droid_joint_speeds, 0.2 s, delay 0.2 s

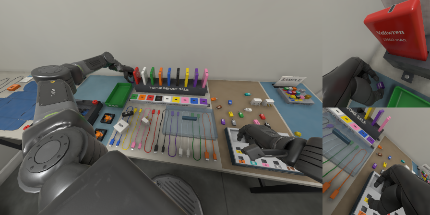R joints 98 47 -95 136 55 -69 67, 389 -78 88, 0 0 -100, 87 50 0, 16, tips 15 25 124, 15 69 125, 6 43 74, -10 40 66, -21 39 60. L joints 97 79 -107 56 126 -46 -45, 487 651 20, 0 0 -100, -99 13 0, 10, tips 15 -29 124, 15 -65 125, 7 -43 74, -10 -40 66, -21 -39 60. Torso joints 220. Base. Head 37 46. Camera 111 51 501, 47 42 -78, 60 -80 -7

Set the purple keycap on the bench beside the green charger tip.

[0.00, 0.00, 0.00, 0.00, 0.00, 0.00, 0.00, 0.83, 0.000, 0.000, 0.000, 0.000, 0.000, 0.000, 0.000, 0.000, 0.000, 0.000, 0.000, 0.000, 0.000, 0.000, 0.000, 0.00, 0.00, 0.00, 0.00, 0.00, 0.00, 0.00, 0.95, 0.001, -0.020, 0.000, 0.001, 0.014, 0.000, 0.000, 0.000, 0.000, 0.000, 0.000, 0.000, 0.000, 0.000, 0.000, 0.000, 0.000, 0.000, 0.00, 0.00, 0.00]
